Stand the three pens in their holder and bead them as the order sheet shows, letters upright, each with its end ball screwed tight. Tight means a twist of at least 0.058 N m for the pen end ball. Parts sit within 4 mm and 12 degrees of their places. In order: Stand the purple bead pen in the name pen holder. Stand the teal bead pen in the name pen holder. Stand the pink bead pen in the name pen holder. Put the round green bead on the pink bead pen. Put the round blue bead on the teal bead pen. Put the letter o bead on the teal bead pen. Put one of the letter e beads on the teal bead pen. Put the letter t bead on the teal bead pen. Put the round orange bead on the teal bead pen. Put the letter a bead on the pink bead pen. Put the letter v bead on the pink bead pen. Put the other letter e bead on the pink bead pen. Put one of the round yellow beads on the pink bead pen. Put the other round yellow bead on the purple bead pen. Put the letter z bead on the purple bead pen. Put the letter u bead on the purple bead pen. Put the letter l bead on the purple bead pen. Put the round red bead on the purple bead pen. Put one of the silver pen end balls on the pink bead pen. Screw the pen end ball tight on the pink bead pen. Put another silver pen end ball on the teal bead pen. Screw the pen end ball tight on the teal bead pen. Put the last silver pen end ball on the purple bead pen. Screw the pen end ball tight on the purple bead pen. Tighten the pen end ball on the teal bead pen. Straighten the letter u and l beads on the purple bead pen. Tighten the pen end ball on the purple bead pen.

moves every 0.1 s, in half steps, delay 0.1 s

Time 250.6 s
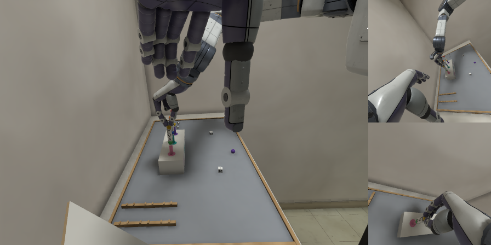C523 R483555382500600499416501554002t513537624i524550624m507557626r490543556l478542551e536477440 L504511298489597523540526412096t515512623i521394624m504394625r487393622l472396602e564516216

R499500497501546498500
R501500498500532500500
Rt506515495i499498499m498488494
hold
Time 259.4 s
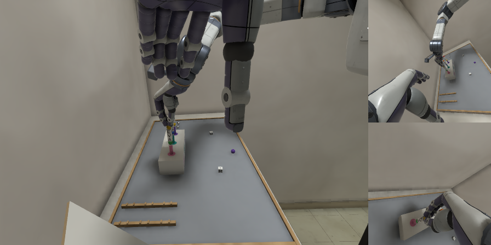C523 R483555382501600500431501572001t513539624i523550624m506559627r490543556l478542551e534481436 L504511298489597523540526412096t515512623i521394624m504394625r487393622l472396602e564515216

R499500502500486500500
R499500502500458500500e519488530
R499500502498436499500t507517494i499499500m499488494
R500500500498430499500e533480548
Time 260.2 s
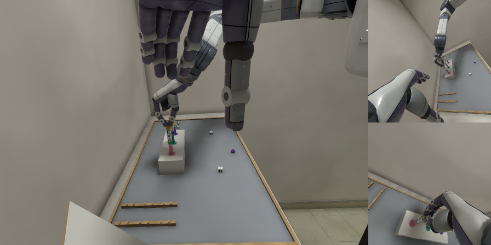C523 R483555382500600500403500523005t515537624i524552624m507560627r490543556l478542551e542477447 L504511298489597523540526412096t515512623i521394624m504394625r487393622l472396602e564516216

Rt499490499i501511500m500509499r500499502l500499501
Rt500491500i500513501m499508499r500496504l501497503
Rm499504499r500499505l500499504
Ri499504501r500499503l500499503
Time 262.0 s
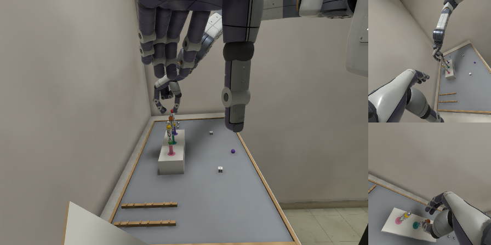C523 R484548401500600499403501524024t514527624i524566625m507566625r490540566l479539559e556474460 L504511298489597523540526412096t515512623i521394624m504394625r487393622l472396602e564515216

R501506601
R503514597
R502522594500502500500
R502532592
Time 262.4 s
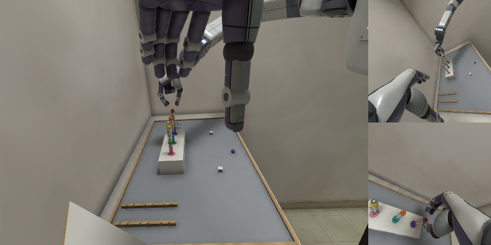C523 R484551422501600499403501525024t514527624i524566625m507566625r490540566l479539559e570476468 L504511298489597523540526412096t515512623i521394624m504394625r487393622l472396602e564515216

R502542588500502500500
R503554584e522510510
R503562578502502501500e513508505
R502568571
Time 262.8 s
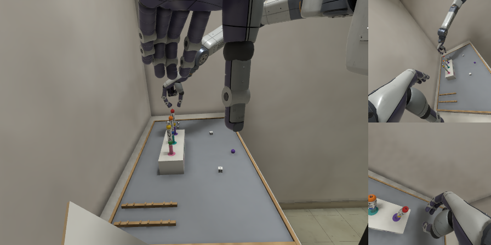C523 R485561441501600499403501526024t514527624i524566625m507566625r490540566l479539559e575478471 L504511298489597523540526412096t515512623i521394624m504394625r487393622l472396602e564515216

R502574569500502500500
R501576566
R502574565500502500500
R503562556
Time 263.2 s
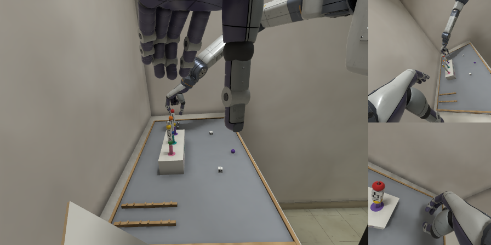C523 R485577456501600499404501527024t514527624i524566625m507566625r490540566l479539559e574483470 L504511298489597523540526412096t515512623i521394624m504394625r487393622l472396602e564515216

R502546541
R501526522
R500508506
hold
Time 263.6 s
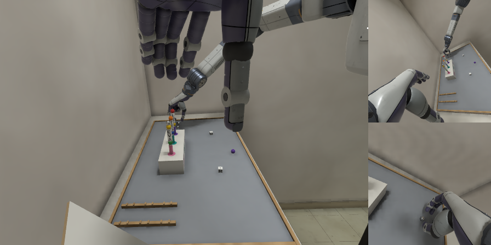C523 R486585464501600500404501528024t514527624i524566625m507566625r490540566l479539559e572485469 L504511298489597523540526412096t515512623i521394624m504394625r487393622l472396602e564515216

hold
hold
hold
R496524505499502502500
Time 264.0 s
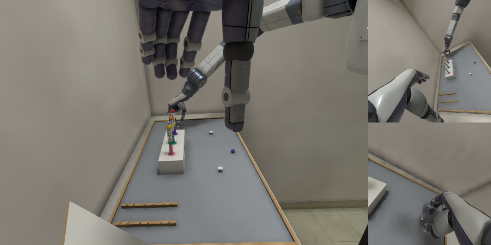C523 R486585464501600500404501528024t514527624i524566625m507566625r490540566l479539559e572485469 L504511298489597523540526412096t515512623i521394624m504394625r487393622l472396602e564515216

R495546507501502503500
R496550505e478524485
R497538503
R499520502
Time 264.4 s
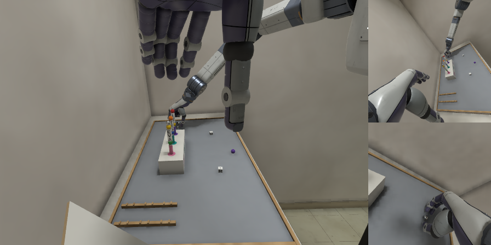C523 R485594465500600500404500528024t514527624i524566625m507566625r490540566l479539559e568490466 L504511298489597523540526412096t515512623i521394624m504394625r487393622l472396602e564515216

hold
Rt501501500
Rt501504500i500496500m500495500
hold
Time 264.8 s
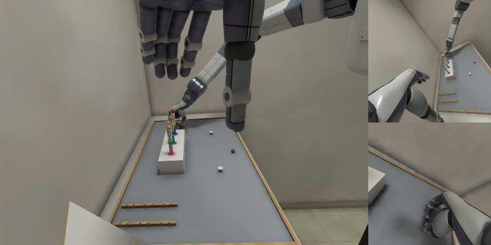C523 R485595465500600500404500528023t514528624i524565625m507566625r490540566l479539559e568491466 L504511298489597523540526412096t515512623i521394624m504394625r487393622l472396602e564515216

Rt501505500i500496500m500495500
Rt501505500i500496500m500495500
Rt501505500i500496500m500495500
Rt501506500i500496500m500494500
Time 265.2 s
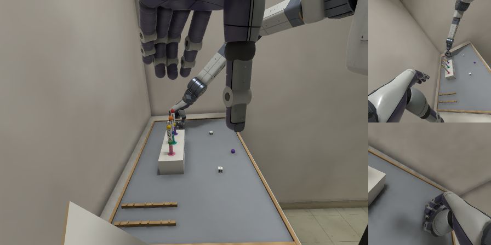C523 R485595464500600500404500528015t514529625i524560625m507558626r490540566l479539559e568490466 L504511298489597523540526412096t515512623i521394624m504394625r487393622l472396602e564515216

Rt501508499i500496500m500494499
Rt501509499i500496500m500494500
R497504501t501510499i500495500
Rt500504499m500499500
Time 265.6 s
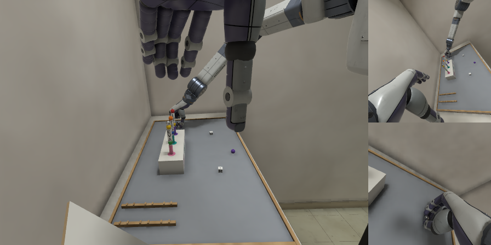C523 R485594464500600500404500528007t514532626i524555626m507552626r490540566l479539559e568490466 L504511298489597523540526412096t515512623i521394624m504394625r487393622l472396602e564515216

Rt501508497i499499499m499498498r500500499
Rt502512496i499497498m499496497r500500497l500500498
Rt502514496l501500497
Ri499495498r500500497
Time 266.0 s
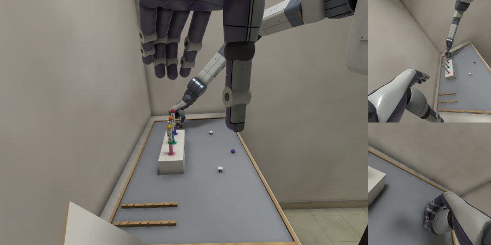C523 R485595464500600500404500528004t515534625i524556625m506551624r490540564l479539558e568490466 L504511298489597523540526412096t515512623i521394624m504394625r487393622l472396602e564515216

Rt501511497r500500497l501501497
Rr500500497
Rr500500497l500500498
R497498501500498500500m500498499r500501497l500500498
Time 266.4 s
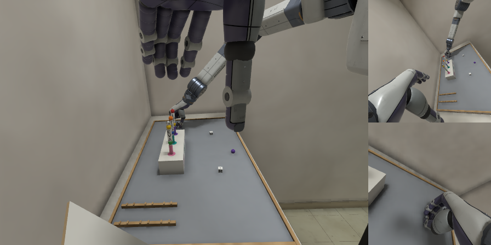C523 R485595464500600500404500528004t514535625i524556625m506551624r490540560l479540555e568490466 L504511298489597523540526412096t515512623i521394624m504394625r487393622l472396602e564515216

R497478497500496500500
R496456488500494500500i499494498r500501497l500501498
R493438468500484500500
R490432452500474500500
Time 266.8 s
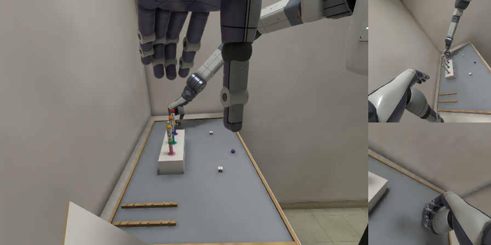C523 R484587461500600500402500522003t514535624i524556625m506551624r490541557l479540552e570486468 L504511298489597523540526412096t515512623i521394624m504394625r487393622l472396602e564515216

R487430442500470500500r500501499l500501499e512470509
R487432442500470500500e514476507
R487432444500470500500e512480507
R487430442498470499500r499501499l500501499e505480504
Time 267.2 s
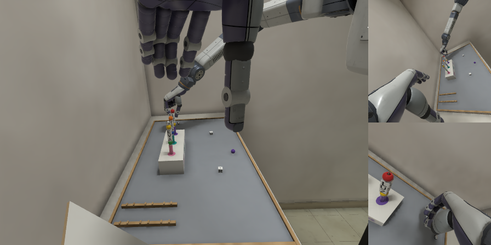C523 R481571449499600501400499500003t514536624i524556625m506551624r490542556l478541551e573480470 L504511298489597523540526412096t515512623i521394624m504394625r487393622l472396602e564515216

R488430440498470499500
R487428436500468500500
R490434428500466500500
R494442423500464500500i498493497r500501500
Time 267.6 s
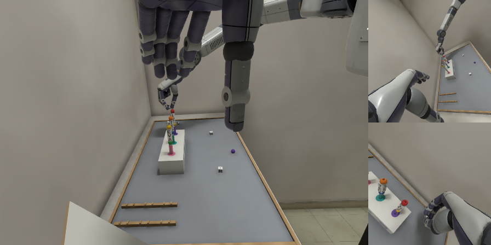C523 R479556435499600500403499476003t514536624i524556625m506551624r490542556l478542551e572476470 L504511298489597523540526412096t515512623i521394624m504394625r487393622l472396602e564516216

R502450420500464500500
R505460417500466500500e480486491
R512474411499466497500e471488485
R517482408499466497500e473490486
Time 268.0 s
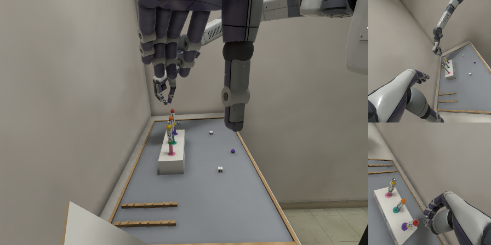C523 R480547416500600500413500451003t514536624i524556625m506551624r490543556l478542551e568473467 L504511298489597523540526412096t515512623i521394624m504394625r487393622l472396602e564515216

R518492421500472500500e477494487
R515496437499478502500
R511502466498488499500
hold
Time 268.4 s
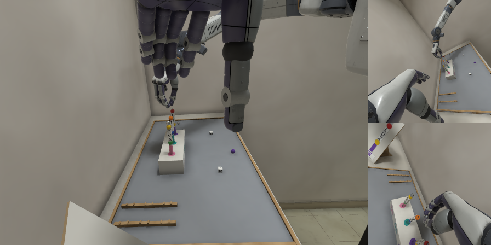C523 R483546403500600500422500438003t514536624i524556625m506551624r490543556l478542551e564472465 L504511298489597523540526412096t515512623i521394624m504394625r487393622l472396602e564515216

R500500500500500500500
hold
hold
hold
R501514498
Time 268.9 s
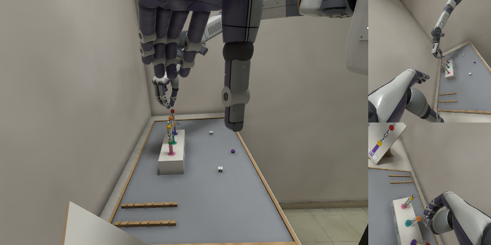C523 R483546403500600500422500438003t514536624i524556625m506551624r490543556l478542551e564472465 L504511298489597523540526412096t515512623i521394624m504394625r487393622l472396602e564515216

R501530496498500499500t503509497i498493497
R501532496
R501524498
R500516500
